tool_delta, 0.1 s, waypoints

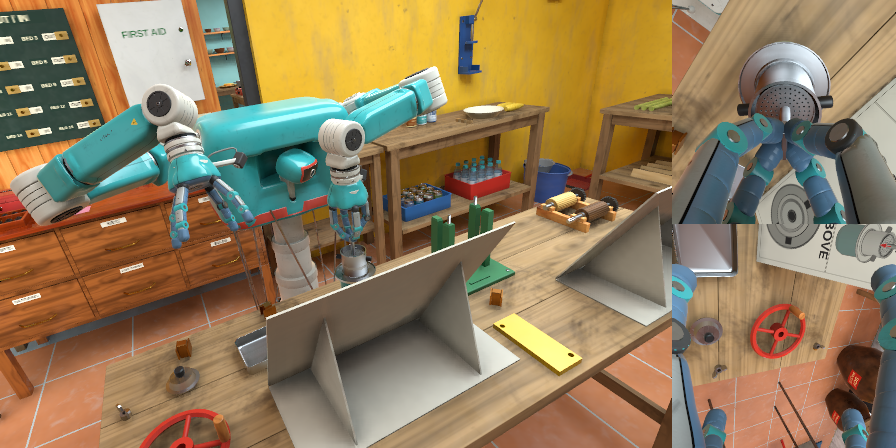R -240 264 575, 22 88 -41, -22 -37 -90, 126, tips 0 -73 123, 72 0 123, 0 72 123, -72 0 123. L -7 383 738, 0 100 1, 94 -1 35, 3, tips 0 9 123, 8 0 123, 0 -8 123, -9 0 123. Base. Camera 1358, -5 43 90, 99 11 0

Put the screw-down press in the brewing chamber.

R499500500501500500500i500500500 L500500511501501501497t500487492i480502487m502518488r517502489 B500500501
